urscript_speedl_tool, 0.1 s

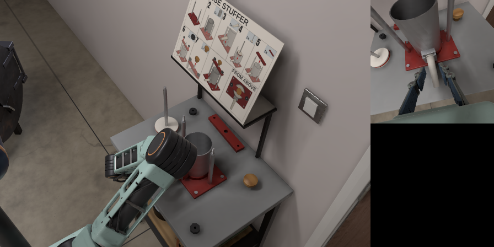R -53 1159 734, 53 76 37, 56 1 -83, 42. Base. Camera 1224, 1 76 65, 100 -1 0

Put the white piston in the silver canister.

speedl(in_tool([0.094, -0.042, -0.122, 0.18, 0.01, -0.20]), a=5)
rq_move(177)
set_base([0.000, 0.000, 0.00])
